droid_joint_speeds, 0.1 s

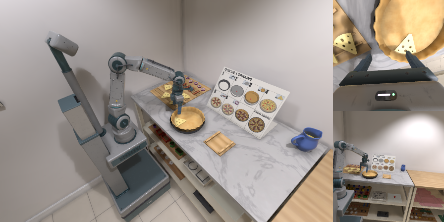R joints -10 12 -41 111 8 67 -13, 414 -175 80, -10 5 -99, -37 -93 -1, 99. Torso joints 376. Base. Camera -109 -882 820, 40 64 -65, 80 -60 -10

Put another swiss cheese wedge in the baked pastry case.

[-0.21, 0.05, 0.28, -0.07, 0.08, -0.14, -0.09, 0.10, 0.000, 0.000, 0.000, 0.00]
